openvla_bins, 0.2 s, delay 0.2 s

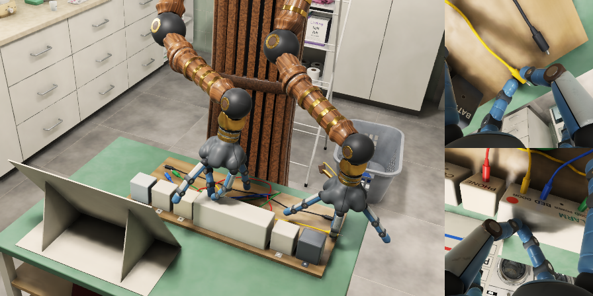R -26 129 1411, -22 87 44, 56 48 -67, 0, tips 0 -6 179, 125 0 173, 0 9 178, -124 0 173. L 325 236 1434, -9 83 56, 31 -51 80, 11, tips 0 16 179, 142 0 161, 0 -16 179, -146 0 158. Camera 1854, 5 -84 -55

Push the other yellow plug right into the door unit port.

128 128 128 128 128 128 0 128 128 128 128 128 128 128 128 128 128 128 128 129 129 129 128 131 130 0 128 129 129 130 128 127 128 126 129 125 128 126
